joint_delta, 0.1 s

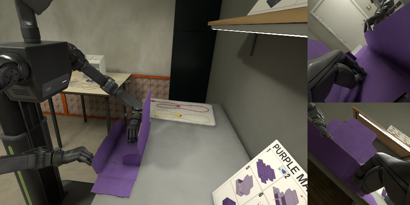R joints -15 57 -55 121 -91 -51 120, 338 -165 855, 73 21 -65, 62 18 76, 0, tips 10 37 100, 18 36 103, 3 40 104, -10 42 102, -23 44 92. L joints 34 31 -56 79 112 -55 -86, 453 24 832, -1 -47 -88, 7 88 -47, 0, tips 12 -42 99, 22 -41 105, 3 -41 103, -10 -42 102, -23 -44 92. Torso joints 773. Base. Camera 655 -718 1392, -10 91 -40, 99 12 3

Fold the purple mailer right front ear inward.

R566593534501579641549501t502506497i500498498m501498498r500500499l500500500 L499488500473508486485500t496504501i500499500m500500502 B500500500
